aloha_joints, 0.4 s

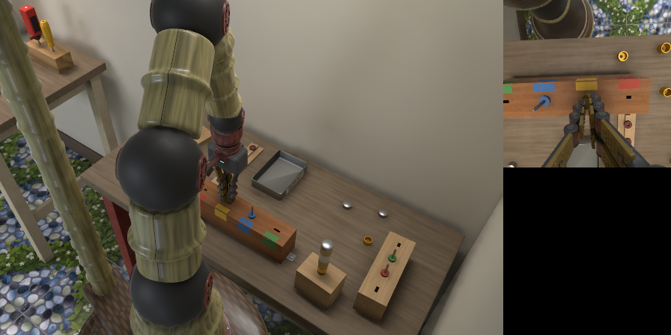R joints -41 12 37 106 0 25 26, 374 299 908, 0 0 -100, -25 97 0, 4. Torso joints 277. Camera -124 -368 1871, 46 53 -72, 76 -65 1
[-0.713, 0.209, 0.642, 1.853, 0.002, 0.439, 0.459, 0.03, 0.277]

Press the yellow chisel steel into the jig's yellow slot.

[-0.712, 0.201, 0.642, 1.859, 0.002, 0.443, 0.458, 0.12, 0.277]
